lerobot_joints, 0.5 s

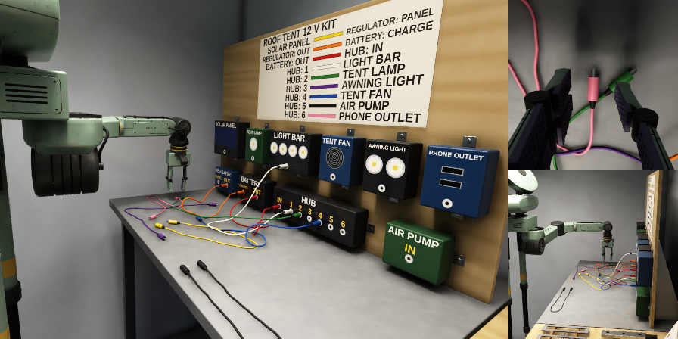R joints -85 99 92 76 -93 -89 -76, 644 475 59, 1 12 -99, 100 -7 0, 40. Torso joints 617. Base. Camera 172 -711 350, 58 80 -16, 81 -58 5
{"j1.pos": -85.0, "j2.pos": 99.2, "j3.pos": 91.6, "j4.pos": 75.6, "j5.pos": -92.5, "j6.pos": -89.1, "j7.pos": -76.3, "grip.pos": 34, "t1.pos": 617.0, "forward.pos": 0.0, "left.pos": 0.0, "turn_left.pos": 0.0}

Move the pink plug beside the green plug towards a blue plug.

{"j1.pos": -84.3, "j2.pos": 96.6, "j3.pos": 94.3, "j4.pos": 73.2, "j5.pos": -90.8, "j6.pos": -85.8, "j7.pos": -72.1, "grip.pos": 20, "t1.pos": 617.1, "forward.pos": 0.0, "left.pos": 0.0, "turn_left.pos": 0.0}
